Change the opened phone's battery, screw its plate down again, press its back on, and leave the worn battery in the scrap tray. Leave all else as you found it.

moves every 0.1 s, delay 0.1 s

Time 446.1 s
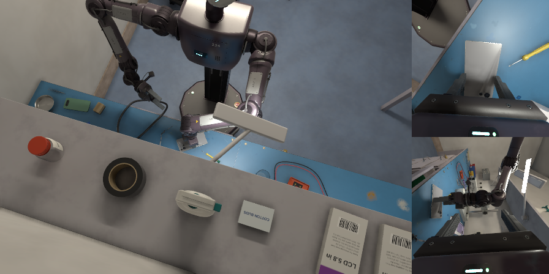C573 R444807382576500435500400500097e379743475 L480860350501600500534500406062e544755351

L501499501500500500497
hold
L501499500500500501497
hold
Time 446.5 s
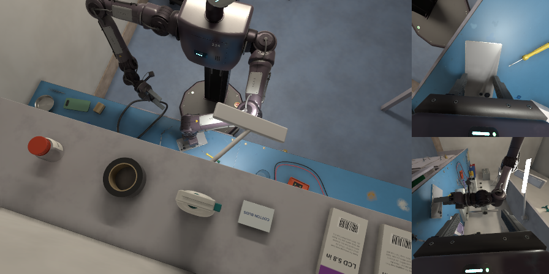C573 R444807382576500435500400500097e379743475 L479860350501600499534499406056e545755351

L501499501500500500464
hold
hold
L501500500
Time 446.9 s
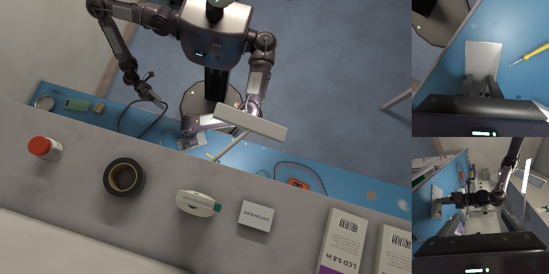C573 R444807382576500435500400500097e379743475 L479860350500600499534499406021e544755351

hold
hold
hold
L502501501
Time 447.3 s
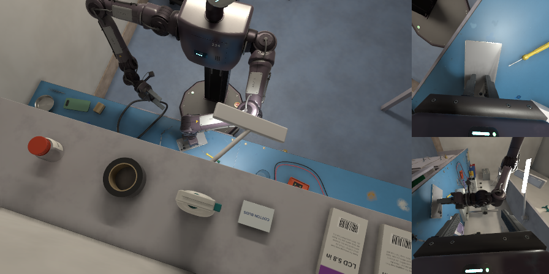C573 R444807382576500435500400500097e379743475 L479860350500600499534499406020e544755351

L502503501
L501504501
L501503501
L501503500
